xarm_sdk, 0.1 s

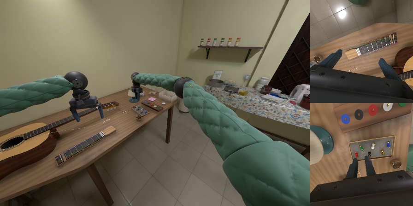R 1063 -85 114, -2 2 -100, -85 -53 0, 21. L 686 210 222, 0 0 -100, 0 100 0, 110. Camera 153 -20 581, 84 -22 -50, -25 -97 0
right.set_servo_cartesian([1062.5, -85.1, 113.7, 179.7, 1.5, -58.2])
right.set_gripper_position(165)
left.set_servo_cartesian([685.6, 209.7, 221.7, 180.0, -0.2, -180.0])
left.set_gripper_position(850)

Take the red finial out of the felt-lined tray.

right.set_servo_cartesian([1081.7, -65.5, 89.6, 179.8, 1.1, -61.2])
left.set_servo_cartesian([685.6, 209.6, 221.6, 179.9, -0.1, -179.9])
